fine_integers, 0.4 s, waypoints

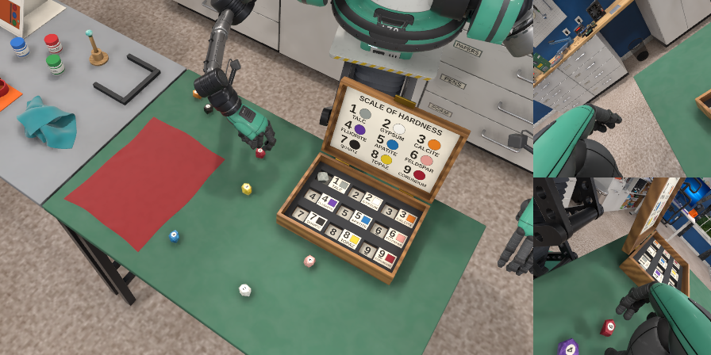R 317 -264 59, 1 0 -100, 4 100 0, 46, tips 15 16 124, 23 77 125, 7 77 126, -10 40 66, -21 39 59. L 502 346 233, 1 0 -100, -98 18 -1, 96, tips 15 12 123, 21 -106 124, 4 -106 125, -13 -107 122, -28 -104 102. Base. Camera 1065 26 1122, -51 -18 -84, -33 95 0
31661,-26365,5907,632,31322,-13,4579,1495,1624,12426,2344,7697,12529,655,7710,12567,-994,4013,6566,-2110,3947,5912,50237,34646,23294,-20091,24117,-125,9600,1503,1198,12309,2111,-10566,12423,396,-10620,12530,-1255,-10690,12154,-2815,-10438,10222,0,0,0

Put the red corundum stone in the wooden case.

31746,-25737,4873,600,31339,-72,3555,1495,2224,12426,2344,7198,12529,655,7210,12567,-1005,4070,6606,-2083,3950,5918,50267,34674,23282,-20091,24114,-118,9600,1503,1198,12309,2112,-10566,12424,394,-10620,12530,-1257,-10691,12154,-2816,-10438,10222,26,6,4
